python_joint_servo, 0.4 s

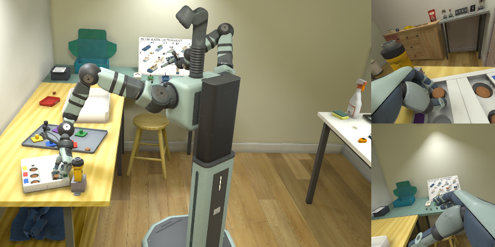R joints 152 32 40 140 68 49 84, 521 -206 312, 80 42 -42, 54 -82 20, 81, tips 13 -10 103, 18 89 104, 3 90 105, -11 90 102. L joints 132 48 -24 99 59 -14 126, 170 642 37, -4 54 -84, 100 6 -1, 12, tips 13 -22 105, 13 -57 106, 6 -36 57, -8 -34 50. Torso joints 686. Base. Camera -1135 1197 911, 65 -63 -41, -67 -74 7
right.servo_j([2.656, 0.563, 0.700, 2.435, 1.190, 0.860, 1.464])
right.gripper.move(0.081)
right.move_thumb(0.013, -0.010, 0.103)
right.move_index(0.018, 0.089, 0.104)
right.move_middle(0.003, 0.090, 0.105)
right.move_ring(-0.011, 0.090, 0.102)
left.servo_j([2.306, 0.846, -0.423, 1.727, 1.032, -0.239, 2.191])
left.gripper.move(0.012)
left.move_thumb(0.013, -0.022, 0.105)
left.move_index(0.013, -0.057, 0.106)
left.move_middle(0.006, -0.036, 0.057)
left.move_ring(-0.008, -0.034, 0.050)
torso.move(0.686)
base.move(0.000, 0.000, 0.000)

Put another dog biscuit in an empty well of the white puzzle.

left.servo_j([2.304, 0.847, -0.421, 1.726, 1.032, -0.239, 2.191])
left.gripper.move(0.016)
left.move_thumb(0.012, -0.018, 0.105)
left.move_index(0.012, -0.061, 0.105)
